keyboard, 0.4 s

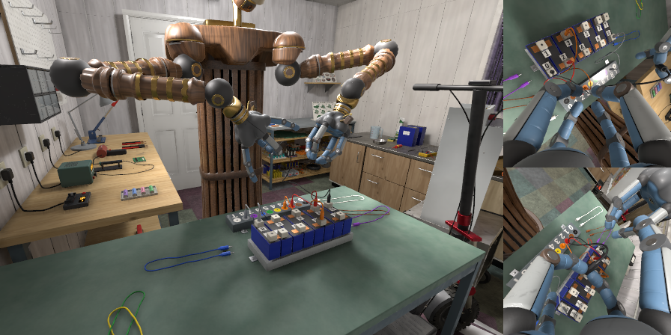R 83 230 820, 62 71 34, 47 1 -88, 6, tips 0 -12 162, 116 0 177, 0 13 162, -116 0 177. L 247 262 876, -45 86 -24, -58 -49 -65, 30, tips 0 25 179, 25 0 179, 0 -25 179, -25 0 179. Base. Camera 529, 0 33 94, 100 -1 0

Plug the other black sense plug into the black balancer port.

R> d34 f21 w20 x6 L> a11 r8 w13 i4 q14 j11 x1
